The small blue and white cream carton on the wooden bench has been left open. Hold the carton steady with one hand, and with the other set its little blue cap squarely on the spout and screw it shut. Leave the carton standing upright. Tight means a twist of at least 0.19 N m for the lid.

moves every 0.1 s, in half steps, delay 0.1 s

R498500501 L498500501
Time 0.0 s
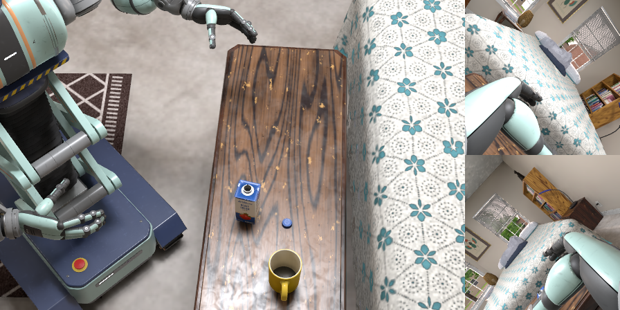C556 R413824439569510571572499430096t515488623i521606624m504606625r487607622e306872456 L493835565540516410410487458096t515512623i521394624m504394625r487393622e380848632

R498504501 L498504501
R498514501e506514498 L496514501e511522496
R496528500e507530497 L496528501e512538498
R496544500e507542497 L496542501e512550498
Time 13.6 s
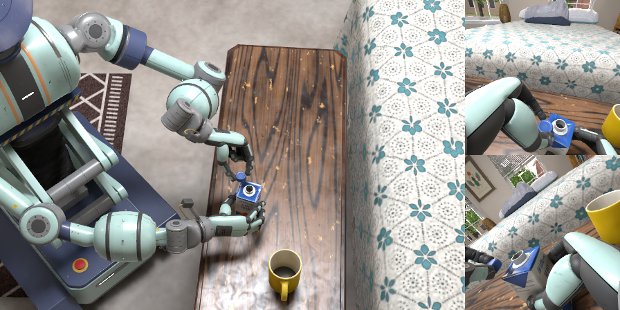C556 R502887473538537585591500459052t516514625i521584629m504578626r488580622e379863447 L497868482523582448409500459013t515474624i515436625m507455563r490457556e471874565

L499500498
L502500495
Rt498523496i500501499r500499500 L503500492
L503500492
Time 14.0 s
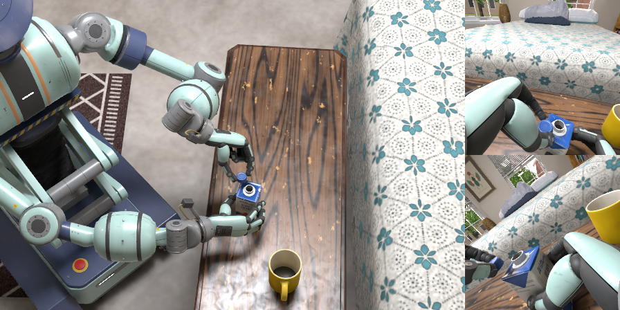C556 R502887473538537585591500459052t516514624i521584629m504578626r488581622e379863447 L498868481523582448409500459013t515474624i515436625m507455563r490457556e471874564

L505500492
L505502492
Ri500502499r500501500 L503502492
L503502492
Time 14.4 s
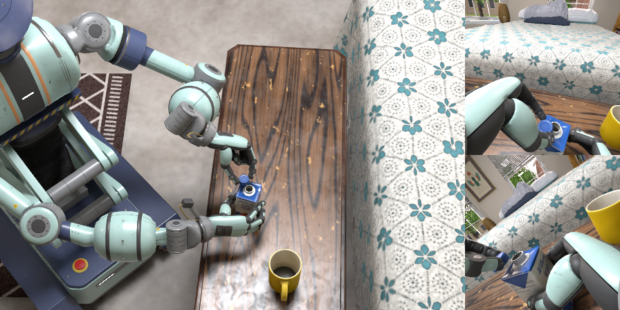C556 R502887473538537585591500459052t515514624i521584629m504578626r488580622e379863447 L499868479523582448409500459013t516474624i515436625m507455563r490457556e471874563

L505500492
L505500492e502496495
Ri500501499r500499500 L503500492
L504500494
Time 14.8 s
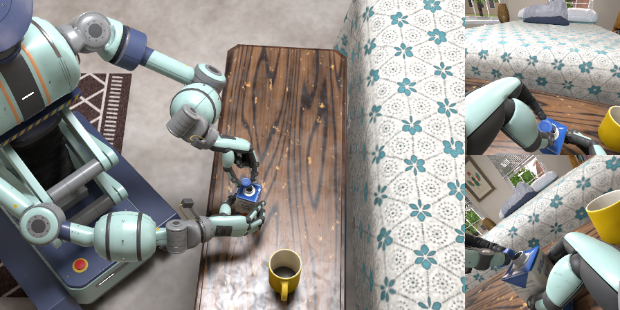C556 R502886473538537585591500459052t515514624i521584629m504578626r488581622e379863447 L500869477523582448409500459013t516474624i515436625m507455563r490457556e472873562

L505502492
L505502492
Ri500502499r500501500 L503502492
L502504495
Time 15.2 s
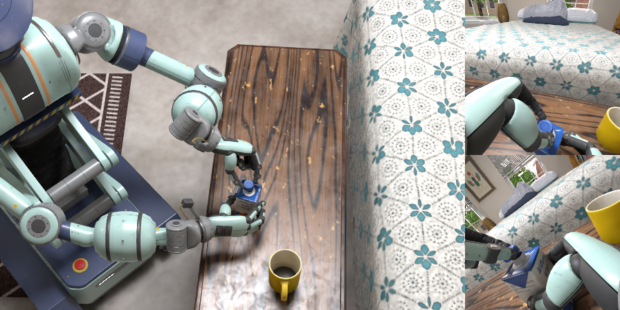C556 R502887473538537585591500459052t515514624i521584629m504578626r488580622e379863447 L502869476523582448409500459013t516474624i515436625m507455563r490457556e472873561

L502506495
L499508498
Rt498523496i500502499r500499500 L497510499
L498512501
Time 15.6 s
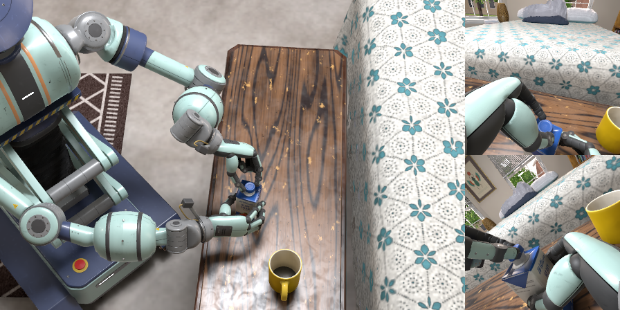C556 R502886473538537585591500459052t515514624i521584629m504578626r488581622e379863447 L502871475523582448409500459013t516474624i515436625m507455563r490457556e471873561

L498512501
R493496503 L498498501t499491498i501508498
Ri501502499r500501500 Lt498490498i501509498
Lm500500499
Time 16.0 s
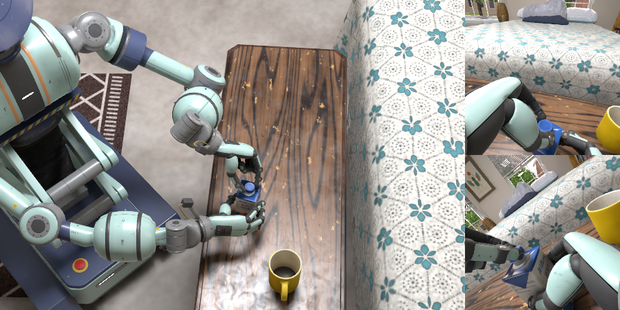C556 R502886474538537585591500459052t515514624i521584629m504578626r488581622e379863447 L502871475523582447409500459013t516473624i515436625m507455563r490457556e471874561

hold
Ri500501499r500499500
hold
Lt500494498i501507498
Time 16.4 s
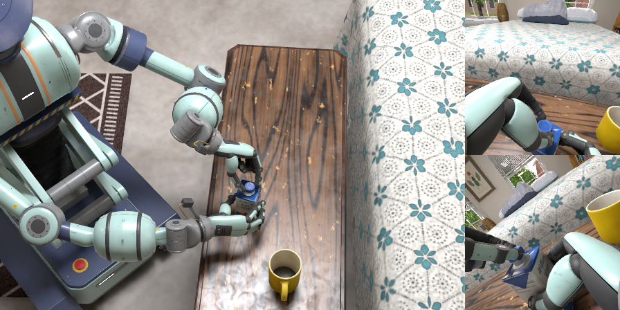C556 R502886474538537585591500459052t515514624i521584629m504578626r488581622e379863447 L502871475523582448409500459013t515473624i515436626m507455562r490457556e471874561

Lt500492498i501508498
Ri500501499r500501500 L496498500
L496496500t500491498
L496498500
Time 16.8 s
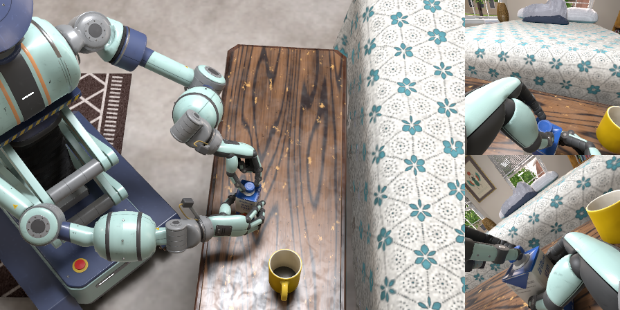C556 R502886474538537585591500459052t514514624i521584629m504578626r488581622e379863447 L502870475523582448409500459013t515473624i515436625m507455562r490457556e471874561

Ri500502499r500499500 L496502500t500493498i501506498
L496504500m500500501
L496504501
L498504501
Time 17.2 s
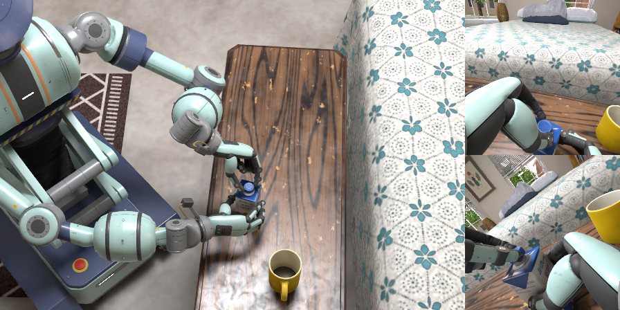C556 R502886474538537585591500459052t514514624i521584629m504578626r488581622e379863447 L502871475523582448409500459013t515473624i515436625m507455563r490457556e471874561

L498506501
R494498500 L498506501
L498506501
L498508501
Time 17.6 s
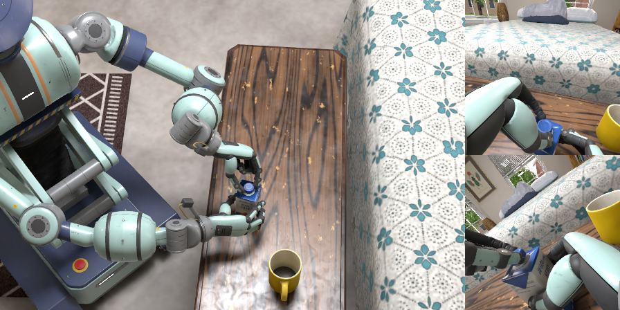C556 R502886474538537585591500459052t514514624i521584629m504578626r488580622e379863447 L502872475523582447409500459013t515473624i515436625m507455563r490457556e471874561

L498500501t501493499i501507499
Lt501491498i501509498
Rt500523496i500502499r500501500
R492496501 Lt501490498i501510497
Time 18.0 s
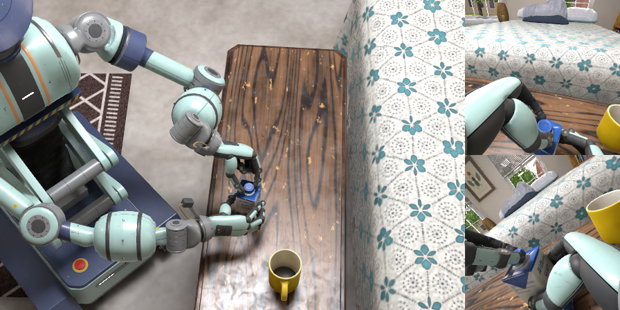C556 R502886474538537585591500459052t514514624i521584629m504578626r488581622e379863447 L502872475523582448409500459013t515473624i515436625m507455563r490457556e471874561

Lm500500499
Rt501523496i500502499r500499500
hold
L499500498504514500500
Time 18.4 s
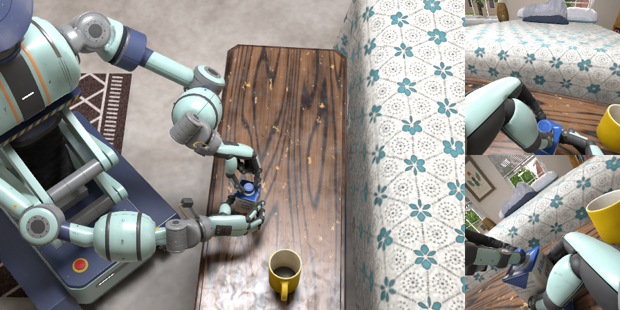C556 R502886474538537585591500459052t514514624i520584629m504578626r488581622e379863446 L502872475523582448409500459013t515474624i515437625m507455562r490457556e471874561

L501500497511534502500
L504500499519554504500
L506500498521568505500t500488497
L505498496524578501500t500486497i502511497
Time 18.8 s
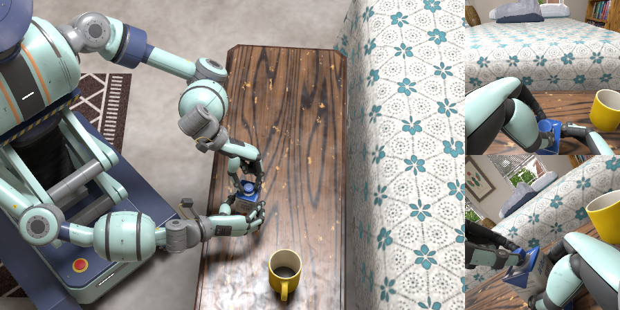C556 R502886474538537585591500459052t515515625i520585629m504578626r488581622e378863446 L502872475504588453400500493013t516474624i515437625m507455562r490457556e473870569

L504498494526584496500t500485496i502513496
L502498493527590492500t499483496i502514496
L501500491525592488500t499483495i502515495
L499500492524592484500
